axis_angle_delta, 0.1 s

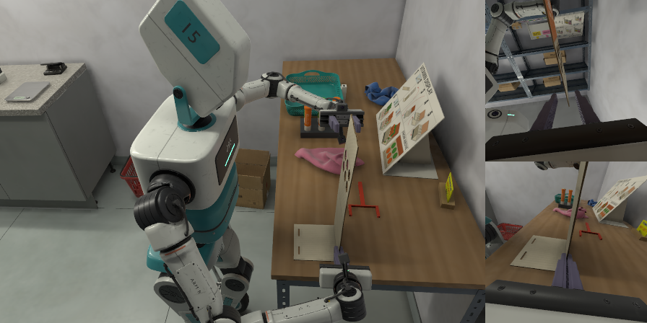R 462 -30 33, -12 90 -42, 99 13 0, 2. L 452 120 377, 12 -92 38, 99 13 0, 45. Base. Camera 418 -765 966, -23 75 -63, 97 23 -8

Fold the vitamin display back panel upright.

right position: 0.0 0.0 0.0; rotation: -0.54 -0.84 0.08 0.3; gripper: 0.0
left position: 0.4 -2.4 0.9; rotation: 0.63 -0.52 0.58 0.1
base: 0.0 0.0 0.0
